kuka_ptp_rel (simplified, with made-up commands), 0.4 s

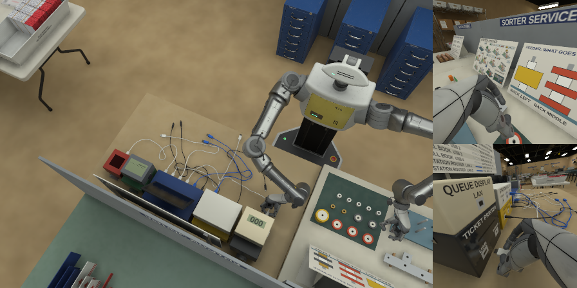R joints 81 22 -89 82 -137 105 2, 672 -63 40, 64 0 -77, 0 -100 0, 1, tips 18 40 122, 19 67 123, 7 48 67, -11 47 60. L joints 116 104 -123 121 -127 54 -55, 559 460 222, 46 -27 -85, -50 -87 0, 12, tips 16 -31 122, 18 -71 123, 7 -47 80, -11 -43 71. Torso joints 685. Base. Camera 1136 -30 1838, -36 -24 -90, -46 89 -5

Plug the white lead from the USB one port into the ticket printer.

R: PTP_REL {A1 1.37, A2 -1.42, A3 -1.81, A4 -3.85, A5 1.97, A6 -1.95, A7 -0.01}
R: GRIP(0.0)
R: SET_thumb({thumb_x -0.9, thumb_y -1.7, thumb_z 2.0})
R: SET_index({index_x -1.3, index_y 1.6, index_z 2.9})
L: PTP_REL {A1 0.11, A2 0.11, A3 0.05, A4 -0.01, A5 0.16, A6 0.06, A7 -0.21}
L: GRIP(11.6)
SET_torso({t1 -0.9})
